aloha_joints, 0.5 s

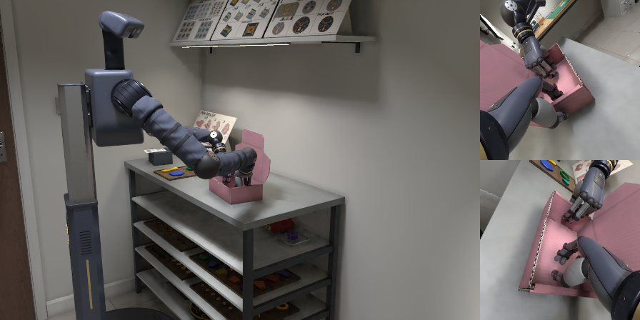R joints 41 30 -58 82 74 -57 -44, 521 -79 867, 1 0 -100, 22 97 0, 19, tips 15 30 124, 23 64 125, 6 64 125, -10 40 66, -21 39 59. L joints 44 33 -60 81 90 -58 -61, 515 84 886, 2 -11 -99, -5 99 -11, 17, tips 16 -29 124, 23 -61 125, 6 -61 124, -10 -44 56, -22 -42 51. Torso joints 810. Base. Camera -213 -1735 1457, 39 89 -23, 91 -41 0
[0.762, 0.579, -1.050, 1.407, 1.564, -1.008, -1.062, 0.18, 0.016, -0.029, 0.124, 0.023, -0.061, 0.125, 0.006, -0.061, 0.124, -0.010, -0.044, 0.056, -0.022, -0.042, 0.051, 0.712, 0.525, -1.011, 1.434, 1.285, -0.998, -0.767, 0.20, 0.015, 0.030, 0.124, 0.023, 0.064, 0.125, 0.006, 0.064, 0.125, -0.010, 0.040, 0.066, -0.021, 0.039, 0.059, 0.810, 0.000, 0.000, 0.000]

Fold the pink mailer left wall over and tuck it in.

[0.834, 0.549, -1.125, 1.427, 1.423, -1.060, -0.876, 0.27, 0.015, -0.024, 0.123, 0.023, -0.066, 0.125, 0.006, -0.066, 0.124, -0.010, -0.044, 0.057, -0.022, -0.042, 0.051, 0.699, 0.522, -1.011, 1.407, 1.298, -0.987, -0.798, 0.23, 0.015, 0.026, 0.125, 0.024, 0.064, 0.125, 0.006, 0.064, 0.125, -0.010, 0.040, 0.066, -0.021, 0.039, 0.059, 0.809, 0.000, 0.000, 0.000]
